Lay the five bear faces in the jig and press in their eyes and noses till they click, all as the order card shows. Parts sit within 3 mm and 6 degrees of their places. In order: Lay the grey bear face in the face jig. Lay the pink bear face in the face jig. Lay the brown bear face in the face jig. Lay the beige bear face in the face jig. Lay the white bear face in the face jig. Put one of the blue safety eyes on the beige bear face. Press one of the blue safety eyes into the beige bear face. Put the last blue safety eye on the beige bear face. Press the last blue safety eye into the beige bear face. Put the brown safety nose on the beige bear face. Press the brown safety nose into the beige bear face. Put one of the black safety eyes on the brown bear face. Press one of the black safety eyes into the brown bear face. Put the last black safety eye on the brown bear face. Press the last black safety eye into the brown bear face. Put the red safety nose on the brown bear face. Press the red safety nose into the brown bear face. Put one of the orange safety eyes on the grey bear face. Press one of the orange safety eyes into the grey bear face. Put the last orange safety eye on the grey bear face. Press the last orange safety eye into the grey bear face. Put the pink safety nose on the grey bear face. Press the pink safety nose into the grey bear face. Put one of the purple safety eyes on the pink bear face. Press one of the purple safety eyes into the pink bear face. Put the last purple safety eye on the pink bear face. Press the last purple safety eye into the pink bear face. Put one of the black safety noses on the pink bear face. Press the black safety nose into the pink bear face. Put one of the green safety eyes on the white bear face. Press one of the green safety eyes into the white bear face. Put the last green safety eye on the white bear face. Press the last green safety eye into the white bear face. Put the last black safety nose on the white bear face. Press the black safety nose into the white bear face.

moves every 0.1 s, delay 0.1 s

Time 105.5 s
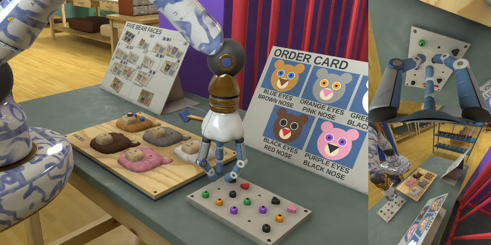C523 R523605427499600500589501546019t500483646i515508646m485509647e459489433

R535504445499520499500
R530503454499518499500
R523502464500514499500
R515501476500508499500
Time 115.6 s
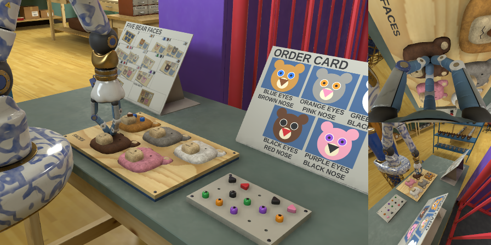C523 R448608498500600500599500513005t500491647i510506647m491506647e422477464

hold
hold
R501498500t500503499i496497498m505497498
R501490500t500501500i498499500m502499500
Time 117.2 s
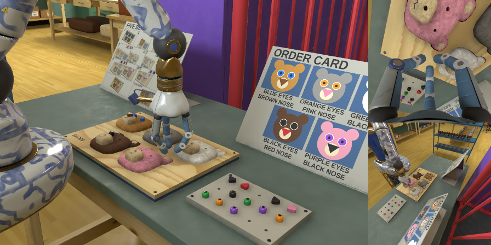C523 R495604459499600501566500575018t500483647i515509646m485509646e443479445

R553503453499473499500
R551503455500475499500
R546503459500478499500
R539503465499481499500
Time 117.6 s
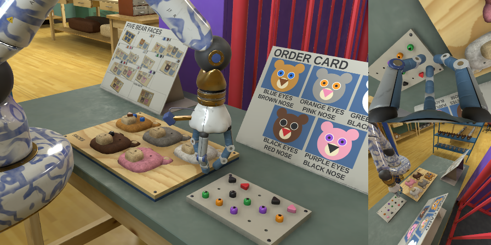C523 R518605439499600501533500594018t500483647i515509646m485509646e456487434

R527502478499486499500
R517501486499491499500
R507500494500496499500
R502500499
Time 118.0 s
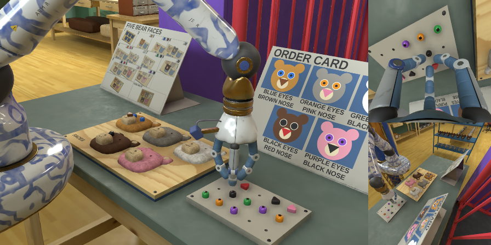C523 R528606430499600500515500599018t500483647i515509646m485509646e464493427

hold
hold
R500504500
R499509500
R499516500
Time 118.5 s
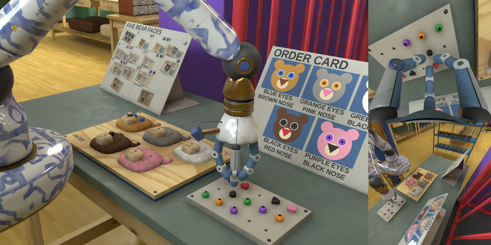C523 R529606430500600500515500599018t500483647i515509646m485509646e464494427

R500521500
R500518500
R499512500
R499505500
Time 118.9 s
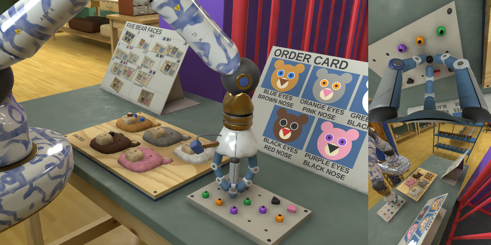C523 R529614430500600500515500599018t500483647i515509646m485509646e467497427

R500502500
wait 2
Rt500504500i497498500m503498500
hold
Rt500505500i497498500m504498500
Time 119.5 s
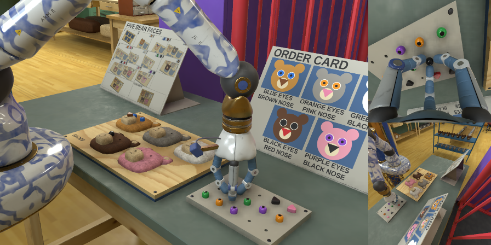C523 R528615430500600500515500599017t500484646i514509646m486508646e468498427

Rt500499500i501500500m500499500
Rt500505497i493496496m507496496
Rt500511494i486492492m513492492
Rt500515493i482490489m518490489
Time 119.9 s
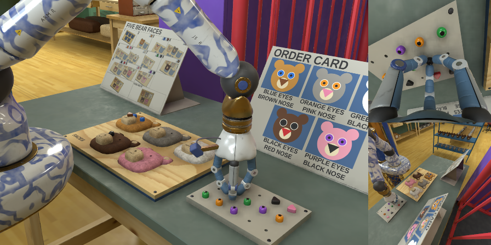C523 R528615430500600500515500599010t500487646i512507645m489507645e468498427

hold
R500500501t500513493
R500499501
R500497500
R500494500
R500491500
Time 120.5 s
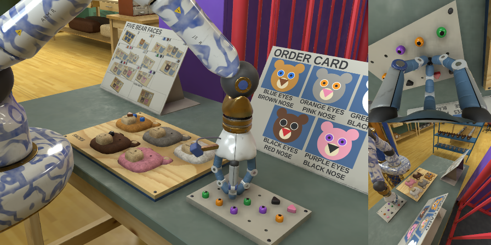C523 R528615430500600500515500599010t500488646i511507645m489507645e468498427

R500489500
R496489503
R489490510
R479491519
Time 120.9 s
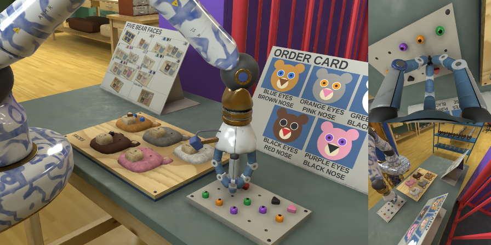C523 R527610431500600500515500599010t500488645i511507645m489507645e464494428

R468492529
R460493536
R456494539
R455494540
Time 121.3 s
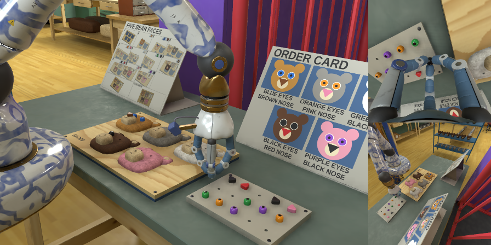C523 R515607442500600500515500599010t500488645i511507645m489507645e457487433

R454494540
R454494540
R455494540
R455494541
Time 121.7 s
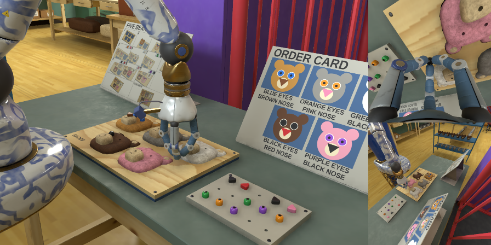C523 R495605459501600500515500599009t500488645i511507645m489507645e445480440

R454495541
R454496541
R454498541
R456500539
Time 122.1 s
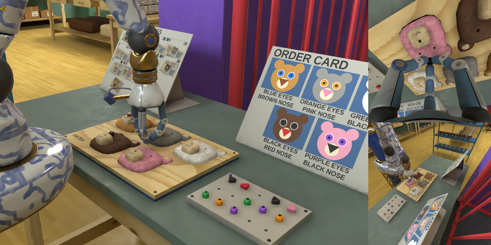C523 R475602475500600500515500599009t500488645i511507645m489507645e434475446

R461501535
R471504527
R483507516
R493507508
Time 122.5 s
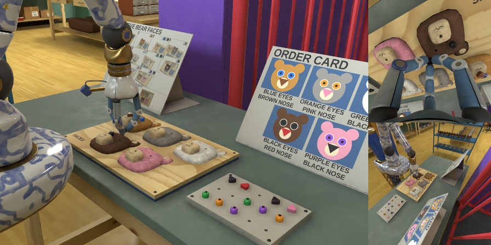C523 R458603489500600499515501599009t500488645i511507645m489507645e428475452

R498503503501500500500
hold
hold
hold
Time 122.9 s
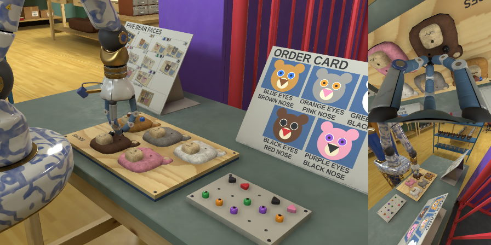C523 R456605491500600500515500599009t500488645i511507645m489507645e429475454

R499501499t500510495i486491492m514492492
R498503498t500508496i489492494m512494494
R498505499t500507497i491494495m510495495
R499505500t500506497m509495495
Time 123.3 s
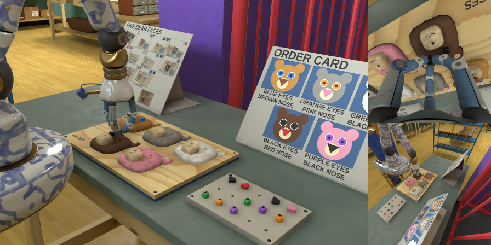C523 R456606491500600500515500599010t500488646i512507646m489507646e429475454

R500505500i491495495m508495495
R500505499t500506497i492495496m507496496
R500505500
R500505500t500505497i493496496
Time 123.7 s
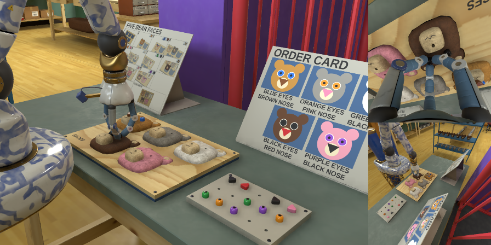C523 R456608491500600500515500599011t500487646i512507646m489507646e430476455

R500504500
R500502500
Rt500505498m507497497
hold
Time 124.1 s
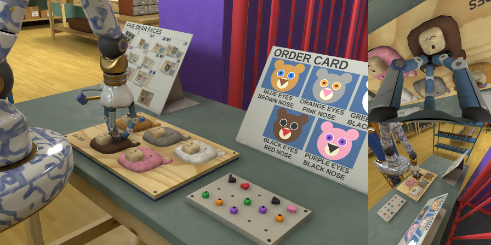C523 R456610491500600500515500599011t500487646i512507646m489507646e431477456

hold
Rt500503499i496498498m504498498
Rt500500499i499500500m501500500
Rt500499500i501500500m499500500
Rt500498500i501501500m499501500
Rt500498500i502501500m498501500
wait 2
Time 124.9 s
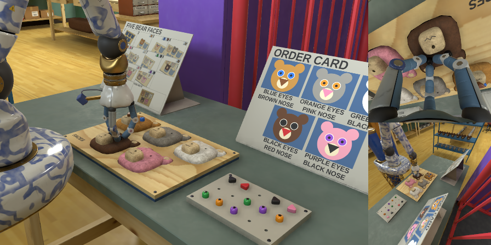C523 R456610491500600500515500599016t500484646i514508646m486508646e431477456

Rt500499500m498501500
R500497500t500498500i501501500
R500492500
R500491499
R500495499
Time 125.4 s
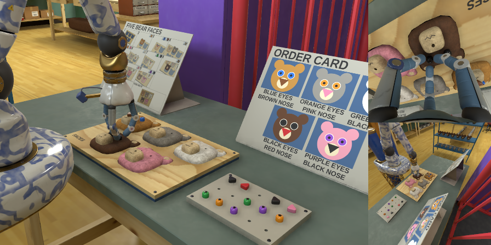C523 R456607491500600500515500599020t500482646i515509646m485509646e430476455

Ri501500500m499500500
hold
hold
Rt500504500i496498500m504498500
R500501501
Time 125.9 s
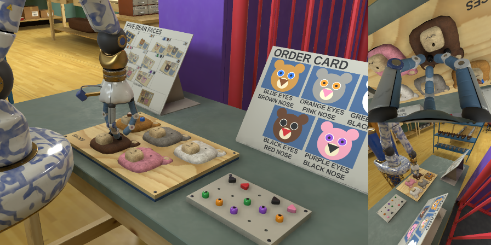C523 R456607491500600500515500599019t500483646i516509646m484509646e430476455

Rm504498500
R501501500t500504500i496498500m504498500
R500503499i496498500m504498500
R500505500t500504500i496498500m504498500
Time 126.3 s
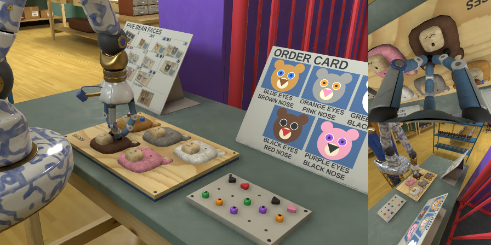C523 R456607491500600500515500599010t500487646i511507646m489506647e430476455

R500507500t500504501i496498500m504497500
R500508500t500501500i498499499m502499499
R500508500t500504497i493496496m507496496
hold
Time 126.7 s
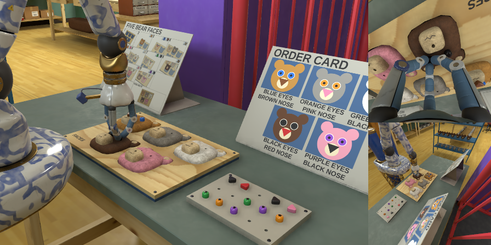C523 R456609491500600500515500599006t500489647i510506646m490505647e431477456

hold
hold
R500498499t500503499i495498498m505498498
R501491498t500501499i498499499m502499499
R505486496t500499500i501500500m499500500
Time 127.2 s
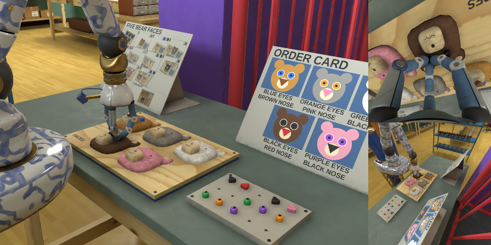C523 R456608491500600500515500599005t500489645i509505646m491504646e431476456

R511485492500501500500t500494501i505503501m494504501
R524490483500505500500t500494501i506504501m493504501
R537495475500509500500t500495501i505504501m494504501
R547499468500512500500
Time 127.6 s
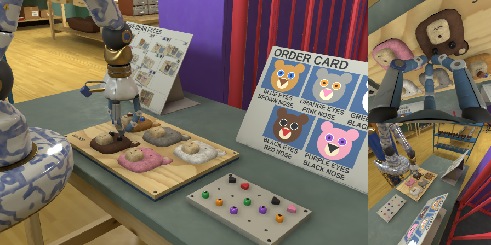C523 R463603486500600500520500598014t500485646i512507646m487507646e431475450

R552501464499515500500
R553503463499517500500
R554503463500518499500i501500500
R554502463500518499500
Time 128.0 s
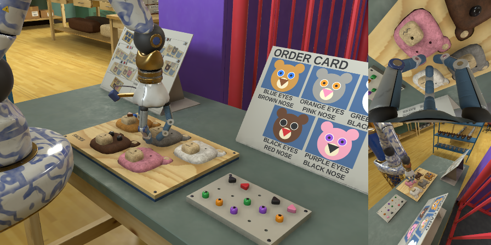C523 R486604471499600500542500591018t500483646i514509646m485509647e442479446

R554502463500519499500
R554503463499519499500
R554503463499519499500
R553502463500518499500
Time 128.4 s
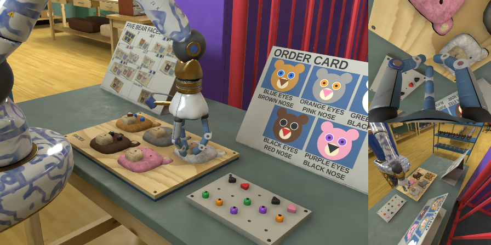C523 R506604458499600500563500578019t500483646i515509646m485509647e451484443

R552502464500517499500
R545502469500515499500
R538502474499513499500
R526501483499509499500
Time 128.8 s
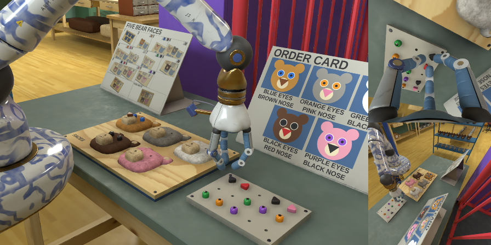C523 R530606442499600500582501558019t500483646i515509646m485509647e466496438

R515501490500506499500
R506500496
R502500499
hold
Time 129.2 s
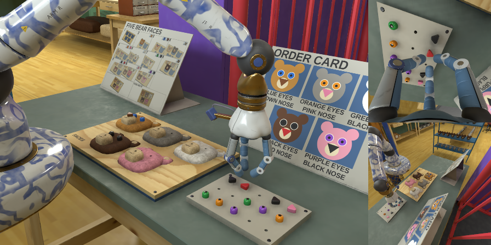C523 R536606438499600500586500552019t500483646i515509646m485509647e468499437

hold
R500504500500498499500
R500509500500496499500
R500516500500495500500
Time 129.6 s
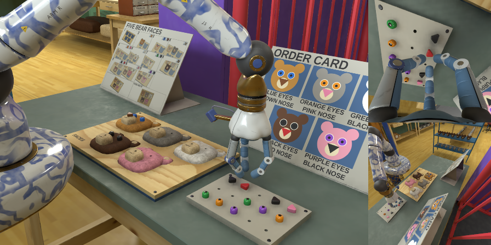C523 R536608438500600500584500554019t500483646i515509646m485509647e469499437

R500520500500496500500
R500518500
R500512500
R500506500
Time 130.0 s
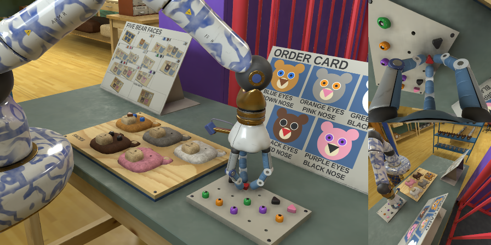C523 R537615438500600500582500557019t500483646i515508646m485509647e471503437

hold
hold
Rt500504500i496498500m504498500
hold
Rt500504500m504498500
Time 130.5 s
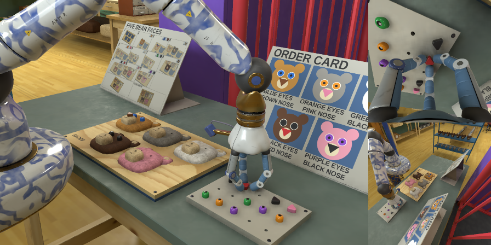C523 R537615438500600500582499557015t500485646i514508646m486508646e471503437

Rt500500501m504498500
Rt500502499i497498498m504498498
Rt500508496i489494494m510494494
Rt500513493i483490489m516491489
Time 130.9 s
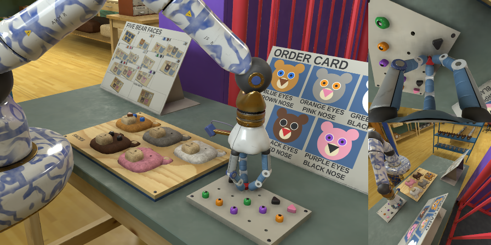C523 R537615438500600500582500557011t500486646i512507646m489506646e471503437

Rt500514493i482490489m517490489
R500500501
R500499501
R500496501
R500494500
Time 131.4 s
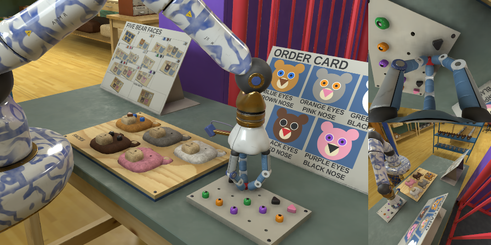C523 R537615438500600500582500557009t500488646i511506646m490506645e471503437

R500492500
R500490500
R497488502
R491486505
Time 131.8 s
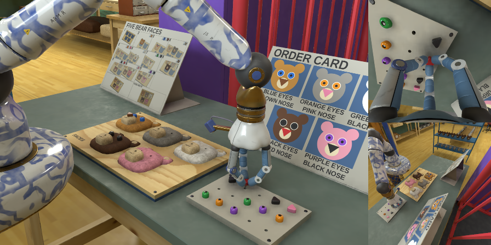C523 R537612438500600500582500557009t500488646i511506645m490506645e470501437

R479486512500502500500
R466489520500506500500
R456492526500509501500
R451494529500512501500
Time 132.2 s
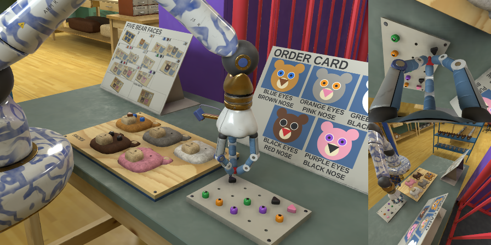C523 R528607443501600500584499554009t500488646i511506645m490506645e463493439

R450495529500514501500
R449496530500515501500
R449496530500516501500
R450496530500517501500
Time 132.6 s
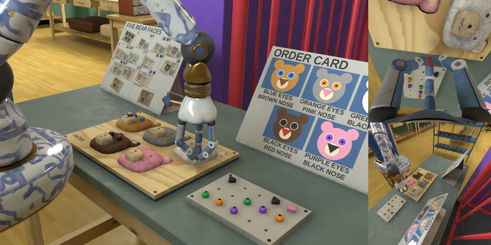C523 R506604455501600500593499536009t500488646i511506645m490506645e449483446

R449496530501517501500
R449495530501517501500
R449495530500518501500
R449496530500517501500
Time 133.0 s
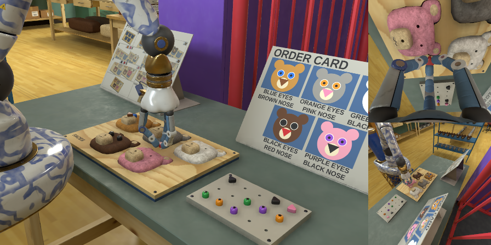C523 R481602469501600500600499509009t500488646i511506645m490506645e431475451

R449496530500516501500
R449495530501515501500
R452496528501514501500
R458497525500513501500
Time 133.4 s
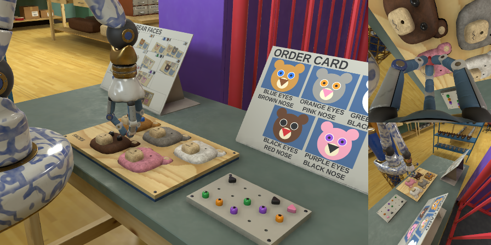C523 R462601480501600500599499488009t500488646i511506645m490506645e422473451

R468499520500510501500
R479501513501506501500
R490502506501503501500
R497501502
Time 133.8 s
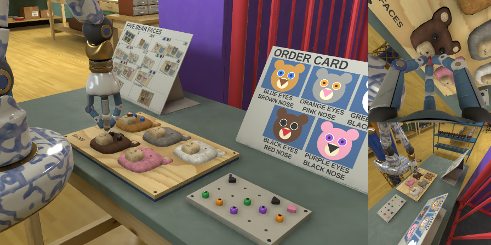C523 R447600488500600500596500473009t500488646i511506645m490506645e416471452

hold
R500500500
Ri484489489m516492490
R500501501t500511494i486491491m513493492
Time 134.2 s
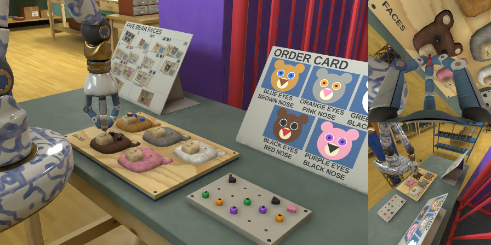C523 R446601488500600500596500472009t500488646i511506645m490506645e416471452

R500503502t500509495i488492493m511494494
R500504502500501500500t500508496i490494494m509495495
R500505501t500507496i491494495m508496496
R500505501t500507497i492495496m507496497
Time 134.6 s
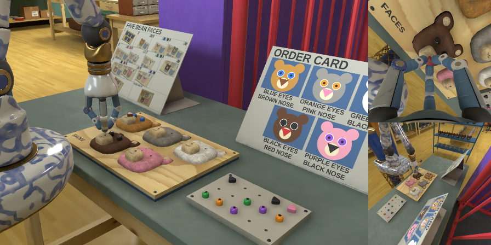C523 R446602489500600500596500471009t500487646i512506646m490506646e416472454

R500505500t500506497
R500505500i492495496
R500504500i493495496m507497496
R500504500
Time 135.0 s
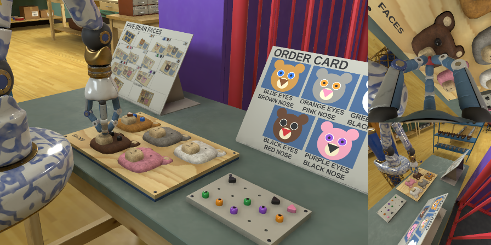C523 R446604489500600500596500471010t500487646i512506646m489506646e417473456

Rm506497496
Rm506496497
hold
hold
